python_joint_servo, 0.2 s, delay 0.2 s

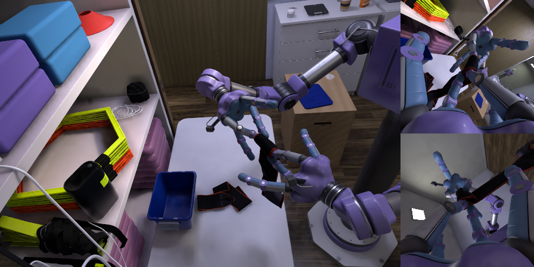R joints 54 15 74 139 -128 -108, 682 -131 546, 0 97 -22, -99 -4 -16, 0, tips 0 -11 182, 115 0 177, 0 9 183, -127 0 172. L joints 52 -5 72 115 -113 165, 701 -54 534, 1 -99 -14, 6 -14 99, 0, tips 0 5 182, 115 0 177, 4 -14 183, -123 0 175. Camera 1078 303 1140, -30 -66 -69, -83 54 -15
right.servo_j([0.934, 0.261, 1.285, 2.434, -2.229, -1.879])
right.gripper.move(0.000)
right.move_thumb(0.000, -0.011, 0.182)
right.move_index(0.115, 0.000, 0.177)
right.move_middle(0.000, 0.009, 0.183)
right.move_ring(-0.127, 0.000, 0.172)
left.servo_j([0.907, -0.092, 1.264, 2.015, -1.979, 2.883])
left.gripper.move(0.000)
left.move_thumb(0.000, 0.005, 0.182)
left.move_index(0.115, 0.000, 0.177)
left.move_middle(0.004, -0.014, 0.183)
left.move_ring(-0.123, 0.000, 0.175)

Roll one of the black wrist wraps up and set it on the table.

right.servo_j([0.934, 0.260, 1.285, 2.434, -2.228, -1.880])
right.move_thumb(0.000, 0.002, 0.175)
right.move_index(0.116, 0.000, 0.177)
right.move_middle(0.000, -0.010, 0.174)
right.move_ring(-0.129, 0.000, 0.171)
left.servo_j([0.901, -0.092, 1.265, 2.020, -1.968, 2.877])
left.move_thumb(0.000, -0.006, 0.176)
left.move_index(0.116, 0.000, 0.176)
left.move_middle(0.000, 0.006, 0.171)
left.move_ring(-0.128, 0.000, 0.171)
